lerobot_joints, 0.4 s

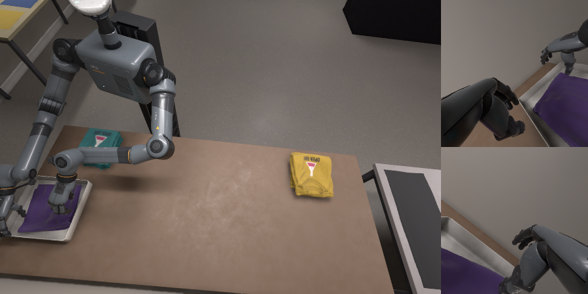R joints 36 25 -28 65 32 -26 8, 781 -181 94, 41 16 -90, 85 27 44, 77, tips 17 0 124, 28 93 125, 6 94 125, -17 94 121. L joints 60 37 -75 99 21 -73 91, 636 -1 155, 16 -5 -99, -98 -9 -15, 34, tips 17 -21 124, 26 -72 125, 6 -72 124, -15 -72 121. Torso joints 702. Base. Camera 659 630 1085, -49 -10 -87, -32 94 7
{"right_j1.pos": 35.9, "right_j2.pos": 24.8, "right_j3.pos": -27.7, "right_j4.pos": 65.2, "right_j5.pos": 32.2, "right_j6.pos": -25.7, "right_j7.pos": 7.8, "right_grip.pos": 81, "right_thumb_x.pos": 16.8, "right_thumb_y.pos": -0.5, "right_thumb_z.pos": 123.5, "right_index_x.pos": 27.8, "right_index_y.pos": 93.3, "right_index_z.pos": 124.8, "right_middle_x.pos": 5.6, "right_middle_y.pos": 93.6, "right_middle_z.pos": 124.6, "right_ring_x.pos": -16.8, "right_ring_y.pos": 93.6, "right_ring_z.pos": 121.0, "left_j1.pos": 60.2, "left_j2.pos": 36.6, "left_j3.pos": -74.9, "left_j4.pos": 98.5, "left_j5.pos": 21.2, "left_j6.pos": -72.6, "left_j7.pos": 90.7, "left_grip.pos": 36, "left_thumb_x.pos": 16.6, "left_thumb_y.pos": -21.4, "left_thumb_z.pos": 123.5, "left_index_x.pos": 25.8, "left_index_y.pos": -72.0, "left_index_z.pos": 124.6, "left_middle_x.pos": 5.6, "left_middle_y.pos": -72.2, "left_middle_z.pos": 124.3, "left_ring_x.pos": -14.9, "left_ring_y.pos": -72.3, "left_ring_z.pos": 120.8, "t1.pos": 702.1, "forward.pos": 0.0, "left.pos": 0.0, "turn_left.pos": 0.0}

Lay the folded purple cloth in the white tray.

{"right_j1.pos": 34.6, "right_j2.pos": 30.0, "right_j3.pos": -25.4, "right_j4.pos": 77.1, "right_j5.pos": 31.6, "right_j6.pos": -40.3, "right_j7.pos": 12.3, "right_grip.pos": 80, "right_thumb_x.pos": 16.7, "right_thumb_y.pos": -0.8, "right_thumb_z.pos": 123.5, "right_index_x.pos": 28.3, "right_index_y.pos": 93.5, "right_index_z.pos": 124.8, "right_middle_x.pos": 5.6, "right_middle_y.pos": 93.8, "right_middle_z.pos": 124.6, "right_ring_x.pos": -17.2, "right_ring_y.pos": 93.7, "right_ring_z.pos": 120.9, "left_j1.pos": 60.5, "left_j2.pos": 41.4, "left_j3.pos": -73.9, "left_j4.pos": 107.6, "left_j5.pos": 23.4, "left_j6.pos": -77.5, "left_j7.pos": 90.2, "left_grip.pos": 48, "left_thumb_x.pos": 16.5, "left_thumb_y.pos": -14.1, "left_thumb_z.pos": 123.5, "left_index_x.pos": 26.0, "left_index_y.pos": -79.2, "left_index_z.pos": 124.7, "left_middle_x.pos": 5.6, "left_middle_y.pos": -79.4, "left_middle_z.pos": 124.3, "left_ring_x.pos": -15.0, "left_ring_y.pos": -79.5, "left_ring_z.pos": 120.8, "t1.pos": 701.0, "forward.pos": 0.0, "left.pos": 0.0, "turn_left.pos": 0.0}
